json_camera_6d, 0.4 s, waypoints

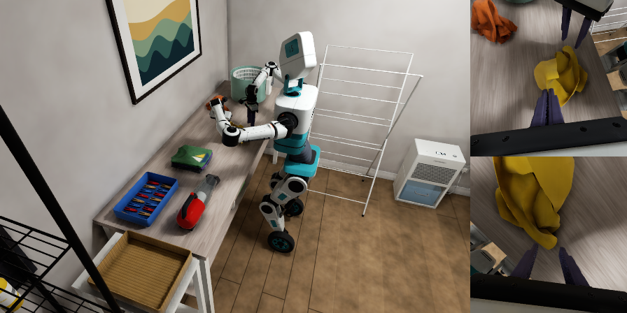R 111 -234 1986, 0 78 62, -35 -58 74, 51. L -61 -197 1823, 19 39 90, 93 21 -29, 2. Base. Camera 1111, 0 -78 -62
{"right": {"position": [0.111, -0.234, 1.986], "rotation": [-0.938, 0.218, -0.270, -0.347, -0.582, 0.735], "gripper": 0.051}, "left": {"position": [-0.061, -0.197, 1.823], "rotation": [0.303, -0.897, 0.322, 0.934, 0.214, -0.285], "gripper": 0.002}, "base": [0.000, 0.000, 0.000]}

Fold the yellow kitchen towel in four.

{"right": {"position": [0.107, -0.234, 1.988], "rotation": [-0.816, 0.362, -0.451, -0.578, -0.504, 0.641], "gripper": 0.047}, "left": {"position": [-0.061, -0.197, 1.823], "rotation": [0.304, -0.897, 0.321, 0.934, 0.214, -0.286], "gripper": 0.002}, "base": [0.000, 0.000, 0.000]}
